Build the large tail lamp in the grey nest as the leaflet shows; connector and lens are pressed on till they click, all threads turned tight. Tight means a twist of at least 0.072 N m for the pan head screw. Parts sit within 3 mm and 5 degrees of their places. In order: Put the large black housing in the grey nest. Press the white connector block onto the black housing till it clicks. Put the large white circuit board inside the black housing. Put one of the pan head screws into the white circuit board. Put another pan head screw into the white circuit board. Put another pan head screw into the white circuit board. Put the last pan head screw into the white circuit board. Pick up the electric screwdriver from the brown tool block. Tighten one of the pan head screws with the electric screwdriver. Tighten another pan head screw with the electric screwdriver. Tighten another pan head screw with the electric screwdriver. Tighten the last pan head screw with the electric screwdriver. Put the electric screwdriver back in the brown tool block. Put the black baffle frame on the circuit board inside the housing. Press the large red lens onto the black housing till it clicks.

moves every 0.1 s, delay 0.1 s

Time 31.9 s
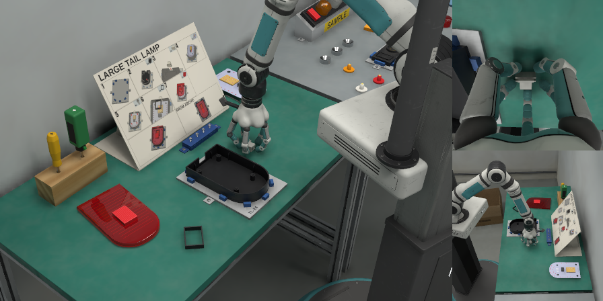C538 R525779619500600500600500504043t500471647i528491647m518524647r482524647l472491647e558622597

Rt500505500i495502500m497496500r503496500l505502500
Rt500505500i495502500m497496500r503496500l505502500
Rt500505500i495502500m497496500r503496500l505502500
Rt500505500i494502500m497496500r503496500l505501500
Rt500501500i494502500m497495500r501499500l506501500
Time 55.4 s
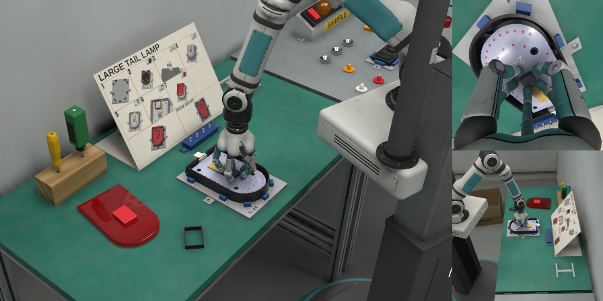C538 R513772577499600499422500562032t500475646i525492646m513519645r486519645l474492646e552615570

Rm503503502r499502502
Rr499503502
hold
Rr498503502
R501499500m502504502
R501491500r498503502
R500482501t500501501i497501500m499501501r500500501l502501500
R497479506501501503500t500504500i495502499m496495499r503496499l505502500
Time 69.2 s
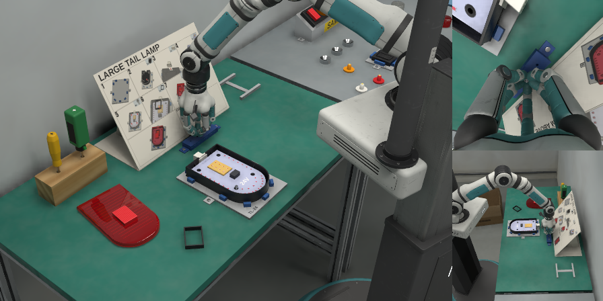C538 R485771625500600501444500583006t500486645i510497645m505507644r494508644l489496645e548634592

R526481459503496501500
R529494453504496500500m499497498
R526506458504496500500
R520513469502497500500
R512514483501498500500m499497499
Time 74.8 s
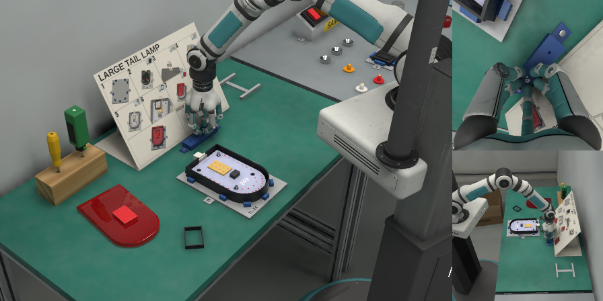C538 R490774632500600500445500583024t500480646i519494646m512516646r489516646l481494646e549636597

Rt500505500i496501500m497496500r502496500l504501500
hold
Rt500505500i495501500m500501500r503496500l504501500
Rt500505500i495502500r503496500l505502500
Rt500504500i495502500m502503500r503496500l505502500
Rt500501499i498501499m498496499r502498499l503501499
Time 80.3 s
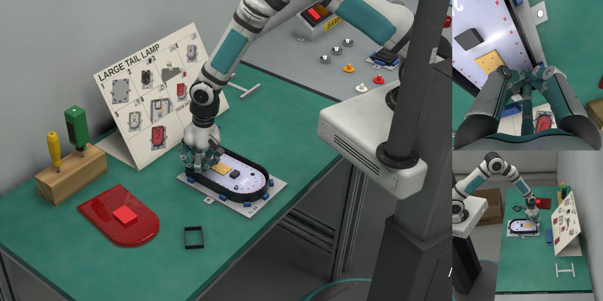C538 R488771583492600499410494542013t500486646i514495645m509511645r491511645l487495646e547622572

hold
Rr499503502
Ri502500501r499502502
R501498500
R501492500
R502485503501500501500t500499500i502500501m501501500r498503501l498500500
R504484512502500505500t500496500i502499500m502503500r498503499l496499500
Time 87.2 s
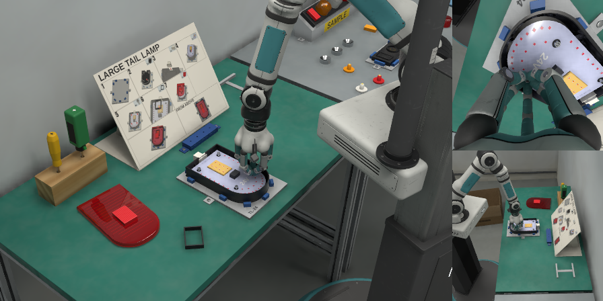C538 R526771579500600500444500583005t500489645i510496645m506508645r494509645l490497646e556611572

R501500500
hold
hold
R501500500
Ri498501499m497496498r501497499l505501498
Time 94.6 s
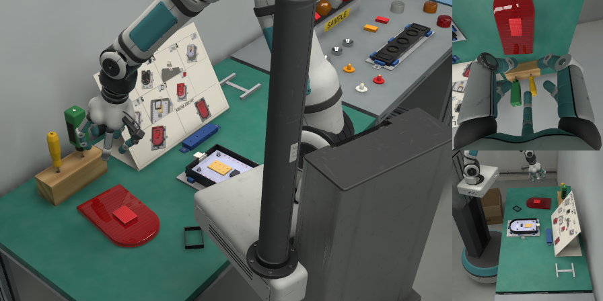C538 R434715540474596513404473511065t500459646i538488646m524533647r477533646l462488647e519589497

R469498550509465492500
R470504549506466490500
R472508546503468489500
R474509542500470488500
R477508538498473488500
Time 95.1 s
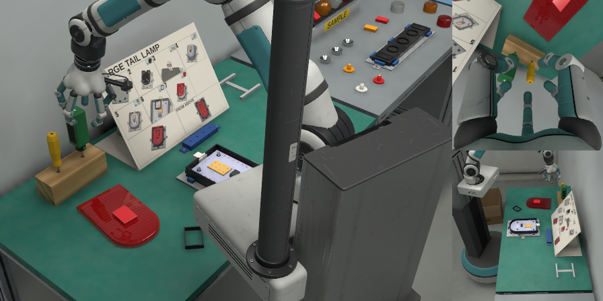C538 R417715567483598510415490449066t500459646i539487646m524533647r476533646l461488647e502602512

R479507533497476490500
R484505526497481492500
R490503518498487495500
R495501510499493498500
R499499504499497499500
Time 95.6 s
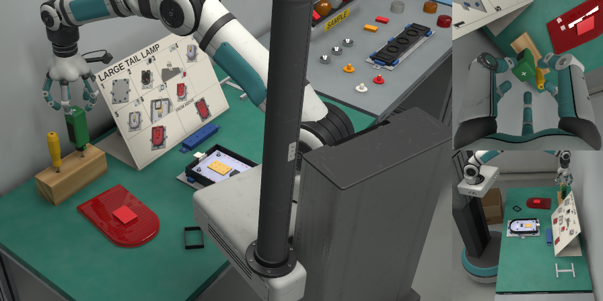C538 R407719583499600500441500419066t500459646i539487646m524533647r476533646l461488647e487624526

hold
hold
hold
R501507500
R501516500
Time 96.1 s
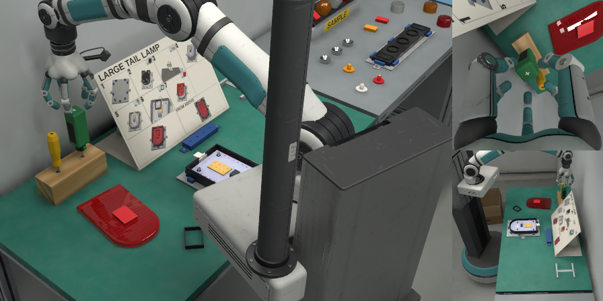C538 R407719584500600500443500418066t500459646i539487646m524533647r476533646l461488647e486627527

R501523499501501501500
R501527499
R502533499
R502537500
R502536500
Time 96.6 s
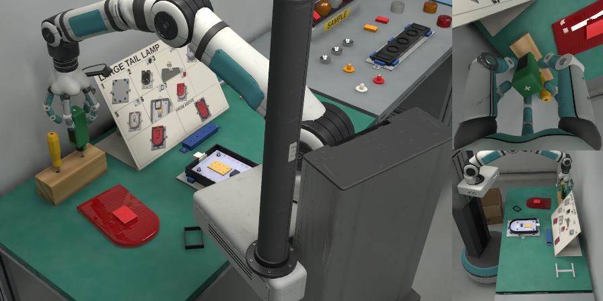C538 R406733584500600500443500418066t500459646i539487646m524533647r476533646l461488647e484632529

R502530500
R501521499
R501512499
R501505500
R502500500
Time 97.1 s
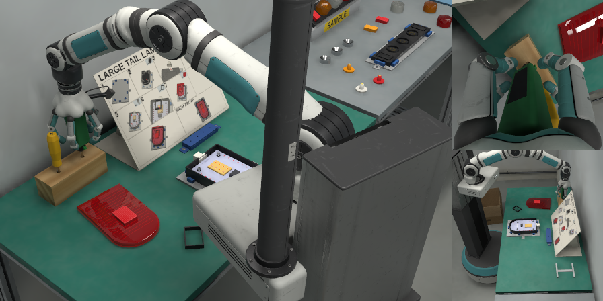C538 R406748584500600500443500418066t500459646i539487646m524533647r476533646l461488647e481639530

hold
Rt500501500i499500500m499498500r500499500l502500500
Rt500505500i496501500m497496500r502496500l505501500
hold
Rt500505500i496501500m497496500r502497500l505502500
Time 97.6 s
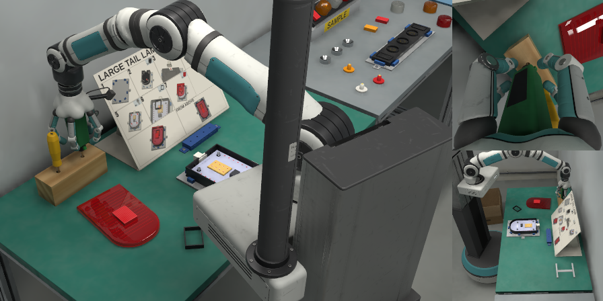C538 R407748584500600500443500418062t500461646i537488646m523531647r477532646l463488647e481639531

Rt500505500i496501500m497496500r503497500l505502500
Rt500505500i496501500m497496500r503497500l505502500
Rt500505500i496502500m497496500r502497500l505502500
Rt500505500i496502500m496495500r502497500l505502500
R501499500t500505500i496502500m499500499r502497500l505502499
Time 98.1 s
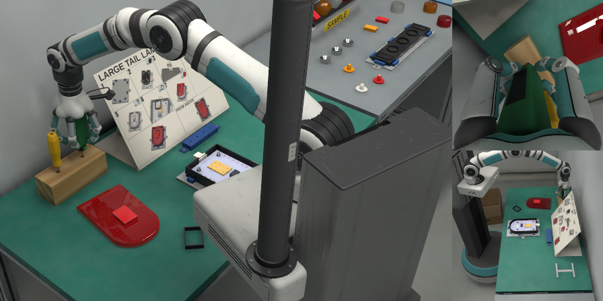C538 R407748584500600500443500418048t500469647i531490646m519526647r481527646l471491647e481639531

Rt500499500i496501500m500500499r502497500l505502500
Rt500499500i496501500r502497500l505501500
Rt500501499i499500500m499499499r499500500l501500500
Rt500511496i488504495m491488495r507490495l512503494
Rt500520491i476507487m484479488r514481488l523507486
Rt500525488i468510481m480472482r519474482l531510480
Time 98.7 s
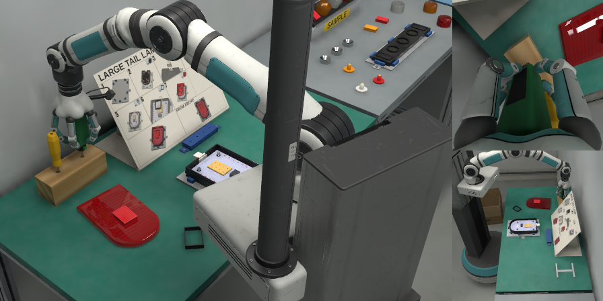C538 R406748584500600500443500418044t500471646i528491646m518526646r483524646l475492646e481640531

Rr517475483
Rt500523488i470509482m483474483
Ri470508482r515476484l530508481
Rm484474483
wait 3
R501497500r514475484
hold
Rm485473482
hold
hold
R501486500
R501472500
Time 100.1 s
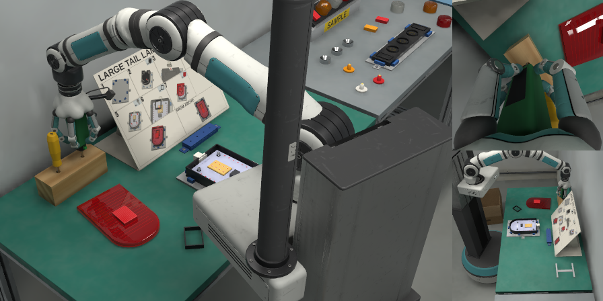C538 R406748584500600500443500418041t500472646i527492646m517524646r485523645l475493646e481640531

R502458500
R504451499t500523487i470508482m485473483r513475484l529507482
R516455499
R530464499
R547472499
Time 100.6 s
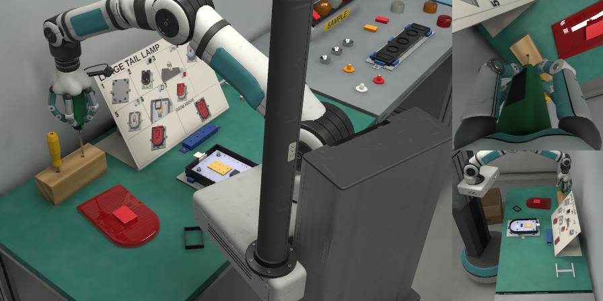C538 R411727584499600501443500418041t500472646i527492646m517524646r484523645l475493646e489623527

R559477499
R566485499
R567492499m486473483r512475485
R567496498
R567499498501500499500
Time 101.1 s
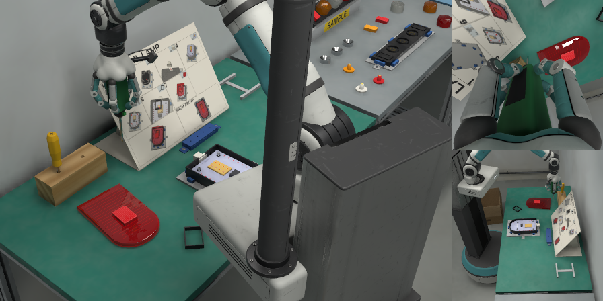C538 R443719584499600501442500418041t500472646i527492646m517524646r484523645l475492646e509602522

R566506498
R564514499
R560524499500500500500
R553531499t500524487i470507482m487472483
R541529499
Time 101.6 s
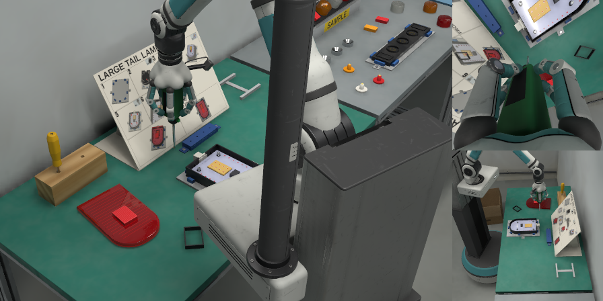C538 R474725583499600502443501418041t500472646i527492646m517524646r484523645l475492646e521596520

R528523499
R515516499
R507511499
R502505499
Ri470508482m487472483r511475485
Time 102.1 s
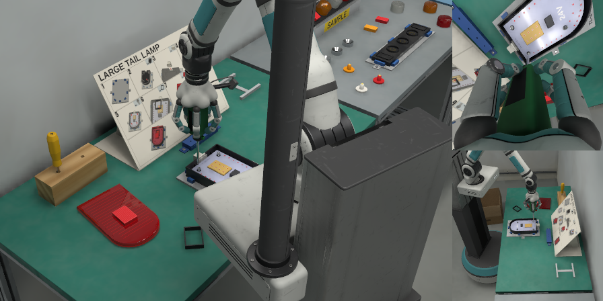C538 R487738583499600502443501418041t500472646i527492646m517524646r484523645l475492646e523598525

hold
hold
R501502500
R501506500
R501507500501500499500
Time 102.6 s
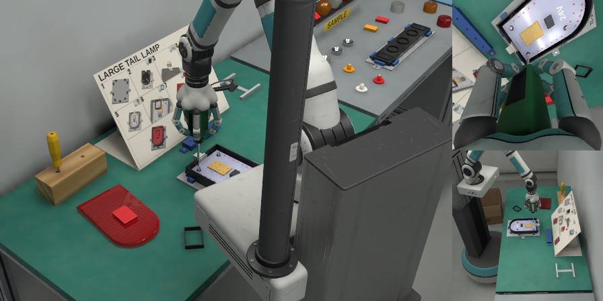C538 R487740583499600502443501418041t500472646i527492646m517524646r484523645l475492646e522598526

R501506499
R501507499
R501509500m488472484r510475486
Rt500523488i471509483m482475483r516476484l529509482
R502509499
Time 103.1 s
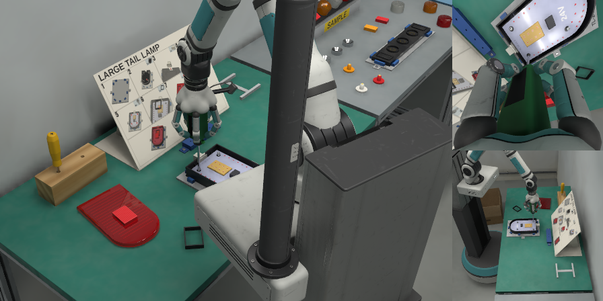C538 R487741583500600502443502418041t500472646i527492646m517524645r484523645l475492646e521600527

hold
R502509499500500501500
hold
hold
hold
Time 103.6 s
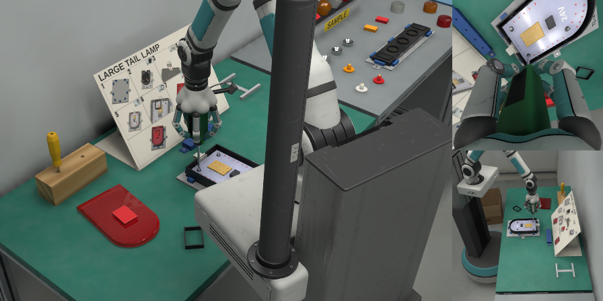C538 R487741583500600502443502418041t500472646i527492646m516524645r485523645l475493646e521600527

hold
hold
hold
hold
hold
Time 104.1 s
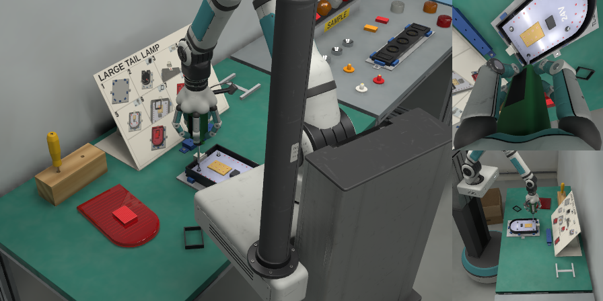C538 R487741583500600502443502418041t500472646i527492646m516524645r485523645l475493646e521600527

hold
hold
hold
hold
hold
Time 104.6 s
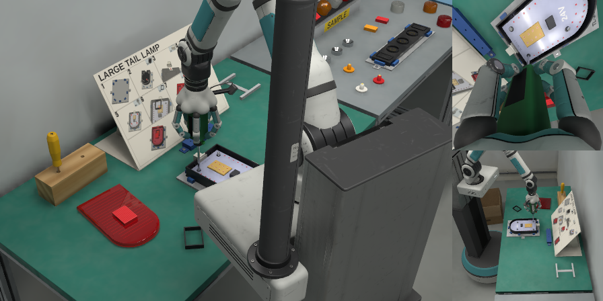C538 R487742583500600502443502418041t500472646i527492646m516524645r485523645l475493646e521600527

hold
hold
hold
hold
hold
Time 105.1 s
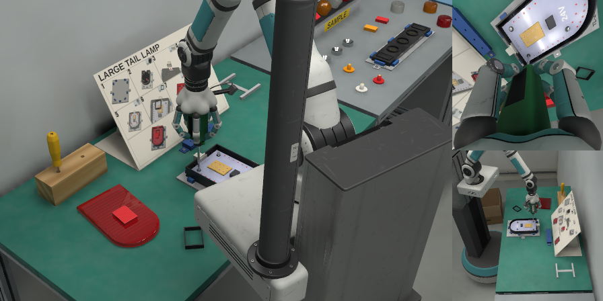C538 R487742583500600502443502418041t500472646i527492646m516524645r485523645l475493646e521600527

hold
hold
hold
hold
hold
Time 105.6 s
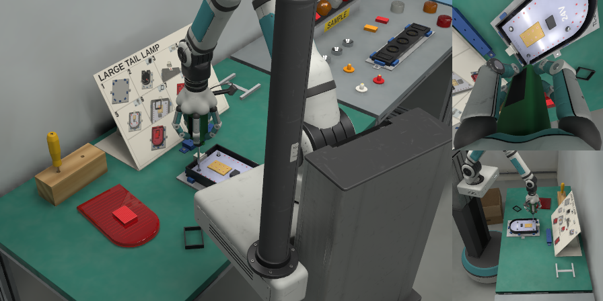C538 R487742583500600502443502418041t500472646i527492646m516524645r485523645l475493646e521600527

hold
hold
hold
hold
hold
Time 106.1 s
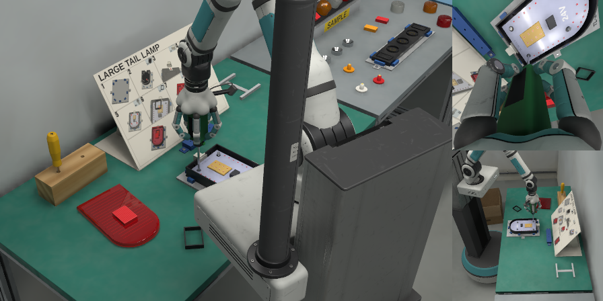C538 R487742583500600502443502418041t500472646i527491646m517524645r486524645l475494646e521600528

Ri471510482m481476483l529506482
Ri471512482r512474484l529504482
Ri471514482m479478483r509472484l529502482
hold
Ri471516482m478479483r506471485l528500483
